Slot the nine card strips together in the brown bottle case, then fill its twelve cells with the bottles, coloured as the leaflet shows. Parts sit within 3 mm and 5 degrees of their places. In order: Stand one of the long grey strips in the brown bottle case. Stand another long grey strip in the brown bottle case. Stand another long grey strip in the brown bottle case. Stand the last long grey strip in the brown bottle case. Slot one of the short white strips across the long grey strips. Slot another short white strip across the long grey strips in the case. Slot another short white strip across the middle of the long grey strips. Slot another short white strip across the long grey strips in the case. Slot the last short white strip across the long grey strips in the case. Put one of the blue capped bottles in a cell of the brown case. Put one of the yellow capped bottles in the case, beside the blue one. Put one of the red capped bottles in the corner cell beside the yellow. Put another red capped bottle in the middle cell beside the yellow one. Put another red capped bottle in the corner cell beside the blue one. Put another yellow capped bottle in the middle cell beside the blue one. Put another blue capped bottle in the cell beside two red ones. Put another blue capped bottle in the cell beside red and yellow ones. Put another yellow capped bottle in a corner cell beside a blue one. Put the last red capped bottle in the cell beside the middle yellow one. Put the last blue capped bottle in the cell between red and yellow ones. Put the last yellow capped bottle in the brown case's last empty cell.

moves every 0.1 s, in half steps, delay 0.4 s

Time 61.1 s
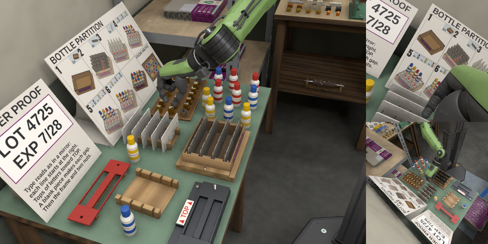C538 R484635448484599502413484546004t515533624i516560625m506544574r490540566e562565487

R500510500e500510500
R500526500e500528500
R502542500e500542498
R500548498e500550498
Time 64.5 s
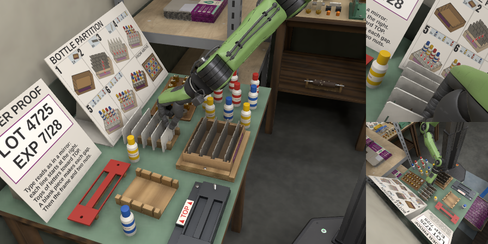C538 R484656448488599499412489546000t515541624i516554625m506544572r490540564e564582482

R500446500e500450504
R500442500m500500497r500501497e498446504
R500446500e500450504
R500456500e500454498
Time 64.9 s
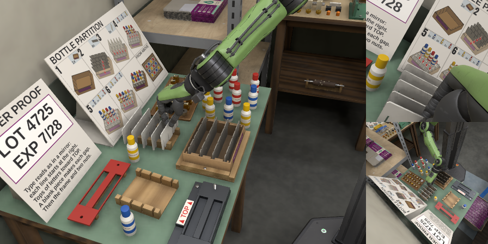C538 R484653448487599499412489546000t515541624i517553625m506544568r490540561e564580482

R500472500m500501497r500501499e502466494
hold
hold
Rr500501499
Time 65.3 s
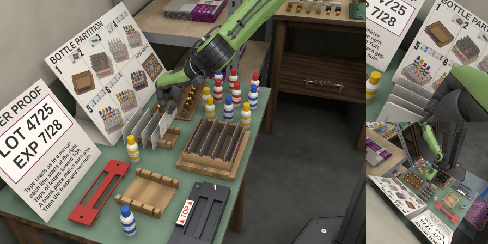C538 R484641448487599500412489546000t515541624i517553625m506544565r490541557e564569483

hold
hold
R506484500500492504500
R514470501500484506500
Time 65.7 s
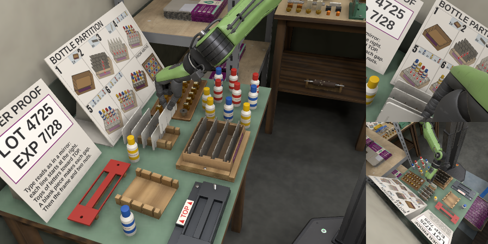C538 R484639448488599499412489546000t515541624i517553625m506545563r490542557e564565482

R522470502500474504500
R526480502502468502500
R528490500502464498500
R526496498502464496500
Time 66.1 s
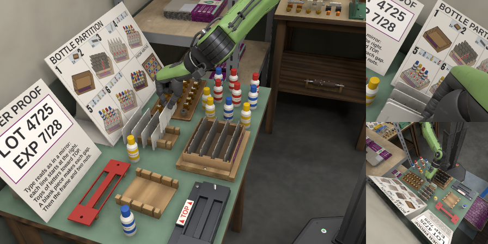C538 R484637448486599499410488543000t515541624i517553625m506545563r490543556e564564483

R526500500502464496500
R526502502502462494500
R526502502500462494500
R526504500501462492500
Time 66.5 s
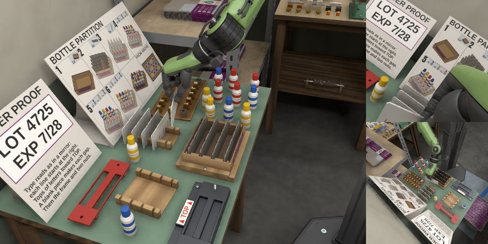C538 R489633448486599497403487521000t515541624i517553625m506545563r490543556e563553493

R524504500503464492500
R524504500502464494500
R522504500502462494500
R524504502502462494500
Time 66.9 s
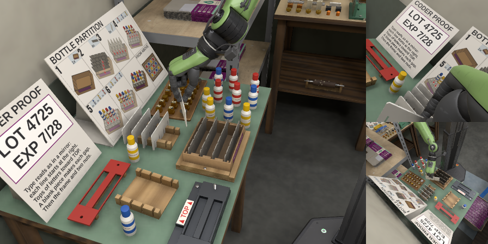C538 R494634449491599495401491495000t515541624i517553625m506545563r490543556e561544497

R524504502500464494500
R524504500500464496500
R524504500500462496500
R526504502498462498500
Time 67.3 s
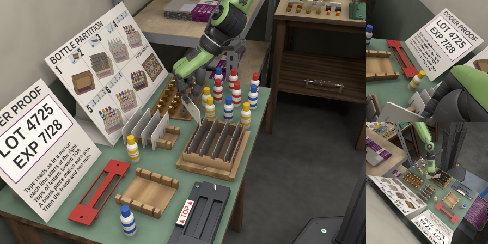C538 R499635448496600495405495469000t515541624i517553625m506545563r490543556e559538499

R528506502498462500500
R530506502496464502500
R534506502496464502500
R536504505494464504500
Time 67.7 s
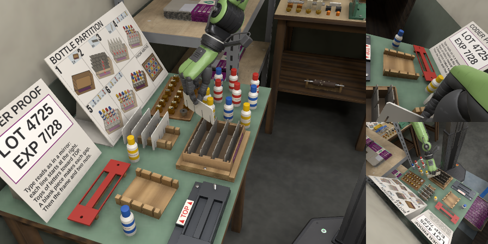C538 R504636449500600495417498445000t515541624i517553625m506545563r490543556e557533500

R538506505492466505500
R538506505492470505500
R538506505492476503500
R534504504494484502500
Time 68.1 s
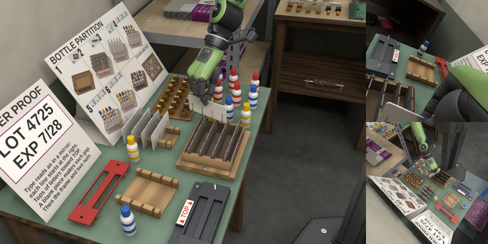C538 R511637449501600493434495425000t515541624i517553625m506545563r490543556e558533501

R522502502496492500500
hold
hold
R500500500500500500500
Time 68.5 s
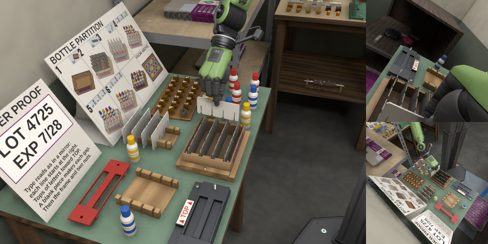C538 R518638450500599487450488414000t515541624i517553625m506545563r490543556e561534502

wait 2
R500510500e500510500
R500524500e500526500
R498538500t503511496e500538500
R498538500e498538500
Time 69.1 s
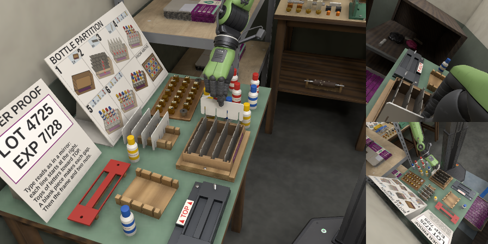C538 R520639450500599486452487413000t515541624i517553625m506545563r490543556e562535503

R498528498e498528500
R500512498
hold
hold
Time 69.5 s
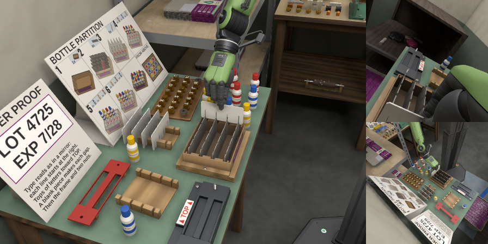C538 R520643450500599486452487413000t515541624i517553625m506545563r490543556e562539503

hold
hold
R500498500500498500500
R500498498500496502500
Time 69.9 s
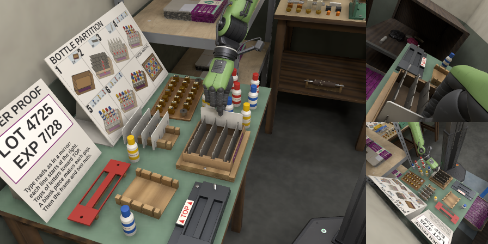C538 R520647450500599486452487413000t516541624i517553625m506545563r490543556e562543503

R500498498500496502500
hold
hold
Rt501510496
